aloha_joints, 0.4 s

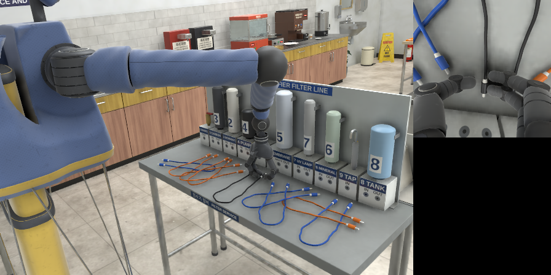R joints 88 35 -119 90 -59 -2 44, 788 -249 9, 0 1 -100, -19 98 1, 21, tips 0 -23 158, 15 21 160, -15 21 160. Torso joints 863. Camera -225 -1323 788, 52 77 -36, 81 -59 -8
[1.541, 0.618, -2.080, 1.577, -1.033, -0.029, 0.767, 0.14, 0.000, -0.023, 0.158, 0.015, 0.021, 0.160, -0.015, 0.021, 0.160, 0.863]

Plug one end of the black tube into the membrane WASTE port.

[1.532, 0.616, -2.081, 1.571, -1.026, -0.034, 0.763, 0.14, 0.000, -0.022, 0.158, 0.015, 0.021, 0.160, -0.015, 0.021, 0.160, 0.863]
